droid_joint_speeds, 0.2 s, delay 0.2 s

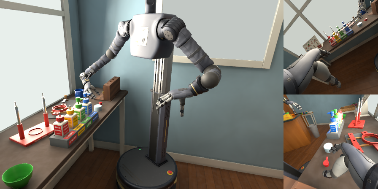R joints -11 51 -15 70 -61 72 119, 280 -343 854, -45 57 -68, 78 63 1, 73, tips 15 4 124, 24 90 125, 6 94 125, -10 41 66, -21 39 60. L joints -36 33 46 109 97 -80 -73, 290 431 1015, 18 -19 -96, -65 72 -26, 96, tips 15 12 123, 21 -106 124, 4 -106 125, -13 -107 122, -28 -104 102. Torso joints 874. Base. Camera 904 925 1362, -62 -71 -33, -76 65 4

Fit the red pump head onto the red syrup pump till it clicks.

[0.59, -0.06, -0.53, 0.01, -0.55, 0.51, -0.45, 0.61, 0.000, 0.021, 0.000, 0.000, -0.024, 0.000, 0.000, -0.039, 0.000, 0.000, 0.000, 0.000, 0.000, 0.000, 0.000, 0.00, 0.00, 0.00, 0.00, 0.00, 0.00, 0.00, 0.00, 0.000, 0.000, 0.000, 0.000, 0.000, 0.000, 0.000, 0.000, 0.000, 0.000, 0.000, 0.000, 0.000, 0.000, 0.000, 0.000, 0.000, 0.000, 0.00]
